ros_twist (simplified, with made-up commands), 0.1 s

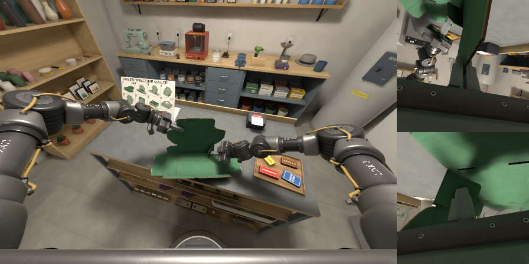R 569 -87 49, 40 59 -70, -92 24 -33, 0. L 617 89 204, 2 -85 -53, 100 3 -1, 3. Base. Head 0 47. Camera 129 0 702, 68 0 -73, 0 -100 0

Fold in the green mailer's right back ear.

right_twist: {linear: {x: 0.046, y: 0.063, z: -0.001}, angular: {x: -0.06, y: -0.14, z: -0.12}}
right_gripper: {position: 0.000}
left_twist: {linear: {x: 0.000, y: 0.000, z: 0.000}, angular: {x: 0.00, y: 0.00, z: 0.00}}
left_gripper: {position: 0.000}
cmd_vel: {linear: {x: 0.000, y: 0.000}, angular: {z: 0.00}}
head: {pan: 0.00, tilt: 0.00}
